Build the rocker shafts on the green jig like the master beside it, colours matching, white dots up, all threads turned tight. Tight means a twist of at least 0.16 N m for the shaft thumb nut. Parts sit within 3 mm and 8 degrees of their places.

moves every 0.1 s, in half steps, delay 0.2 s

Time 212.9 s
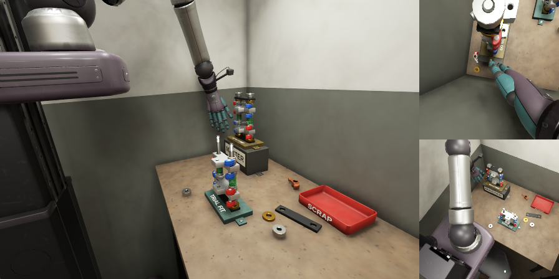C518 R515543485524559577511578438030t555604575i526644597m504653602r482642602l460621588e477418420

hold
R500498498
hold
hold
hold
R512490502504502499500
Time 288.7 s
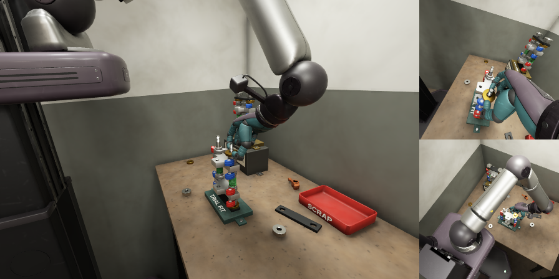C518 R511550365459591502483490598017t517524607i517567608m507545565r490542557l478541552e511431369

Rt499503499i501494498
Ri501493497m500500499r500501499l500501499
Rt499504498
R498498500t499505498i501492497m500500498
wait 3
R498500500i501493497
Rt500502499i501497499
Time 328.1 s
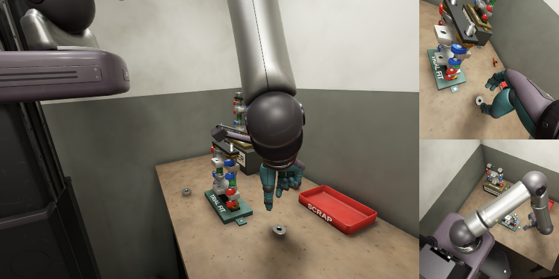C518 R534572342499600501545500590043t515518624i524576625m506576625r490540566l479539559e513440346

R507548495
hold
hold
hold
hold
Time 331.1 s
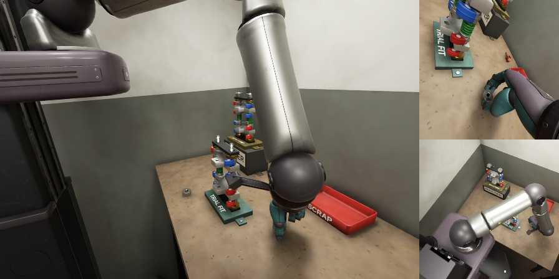C518 R537590343500600500535499594025t515528624i524568625m506568625r490540562l479539556e515457345

R487376528498460500500
R481364535500452500500t501510498r500501498l500501498
R476360540500446500500
R468364543500442502500
R457370545500438502500r499501499l500501499
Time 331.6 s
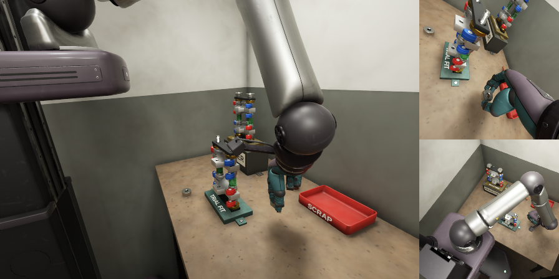C518 R536570347501600500516500599025t515527624i524567625m506567625r491540558l479540553e514440353

R444378549500436502500
R436386550500434502500
R430398550500432502500r500501499l500501499
R430410550500430502500
R436434550500432502500
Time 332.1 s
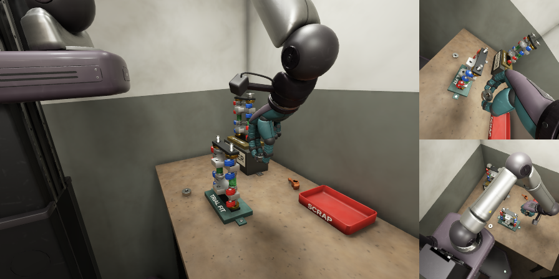C518 R527544356501600500474500597025t515527624i524567625m506567625r490541557l478541551e506420367

R448462543500438502500
R461488534500448502500
R475508524500462500500
R485514514500476500500
hold
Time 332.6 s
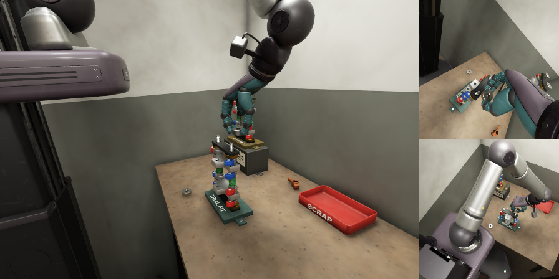C518 R516532365500600500435500576025t515527624i524567625m506567625r490542556l478542551e498409379

hold
hold
R498500500
hold
hold
hold
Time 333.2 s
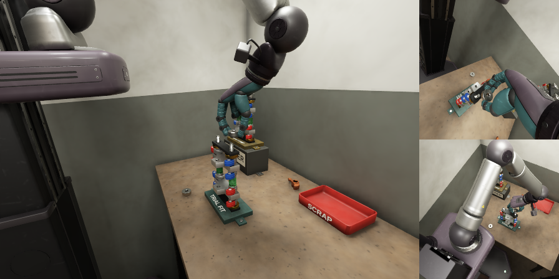C518 R514534367500600500428500569025t515527624i524567625m506567625r490542556l478542551e498410381

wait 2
R492504490
R485508481
R483512479
R489514484502500500500
R494516491
R496518497
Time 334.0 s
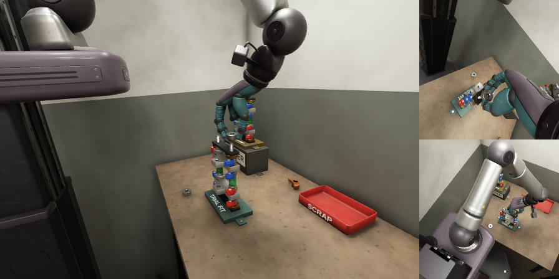C518 R512536365500600500428500569025t515527624i524567625m506567625r490542556l478542551e499411380

R496518499
R496518499
R498518498
R498516498
R498512498
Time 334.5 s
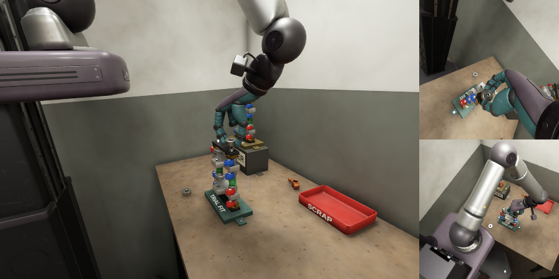C518 R512540364500600501428500569025t515527624i524567625m506567625r490542556l478542551e501414379

hold
hold
hold
R498500498498522500500t502515496i499492498m500493497r500501500e501496484
R498500498498546500500t502516495m500492497
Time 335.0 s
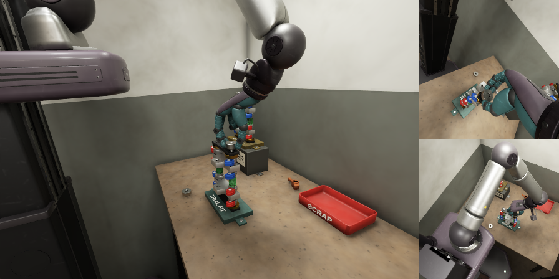C518 R512541364500600501428500569025t515528624i523567625m506567625r490542556l478542551e502415379

R498500498500580500500t502517495i499490497m500491497
R498500498500608500500
R498500498500628500500t503517495
R498500498500636500500
R498500498500638500500
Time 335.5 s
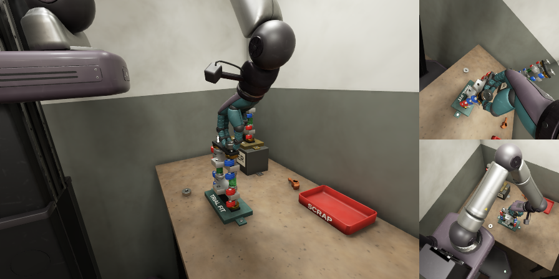C518 R512542364500600500465500594024t514528624i524567625m506567625r490543556l478542551e502413373

R500498498500640500500
R500498498500638500500
R498500498500636500500
R498500498500634500500e488490532
R498500498500632500500e489500571
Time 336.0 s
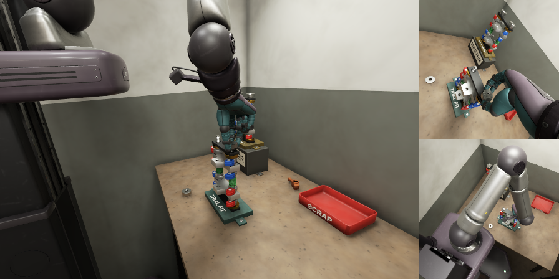C518 R512542365500600500556500583024t516527624i524566625m506566624r490543556l478542551e498407365

R499498496498618500500
R499498496498596498500
R499498496498566498500
hold
hold
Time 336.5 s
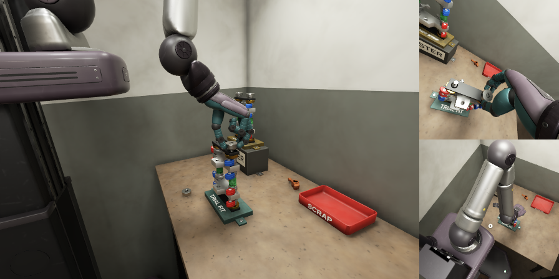C518 R512542364499600501599500517024t516527624i524566625m506566624r490543556l478542551e496405375

hold
hold
hold
R498498498500496500500t501516496i499493499m499494498
R498498500500490500500t500507498i500497499m500498499
R498498500500474500500t500499500i500501500m500501500
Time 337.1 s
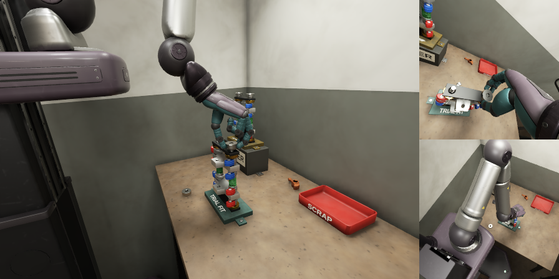C518 R512542364500600501600500506024t516527624i524566625m506566625r490543556l478542551e495406379

R498498500500452500500t500497500i500502500m501502500
R498498500500422500500t500496500i500503500m500503500
R498500500500398498500e516502434
R498500498500382498500
R496500497500372500500m500501500
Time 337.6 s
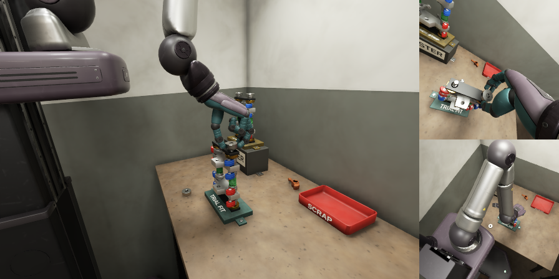C518 R512541365500600500596500528029t516524624i524569625m507569625r490543556l478542551e496405374

R495500495500366500500e514514476
R495500495500364500500
R495500495500364502500
R495498495500364502500r500499502l500499501
R495498495500366502500t499500500i499501500
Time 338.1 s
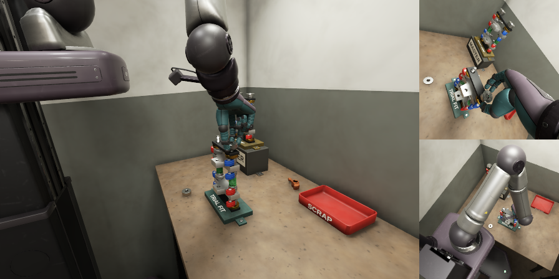C518 R512542365501600500541499591033t516522624i525570625m506570625r490543556l478542551e499407366

R497498495500366502500m500501500l500500502
R497500495498366502500r500500503l500499503
R498500498498366500500i500501500r500499504
R498500498500384500500l501498505
R498498498500406502500l501500503
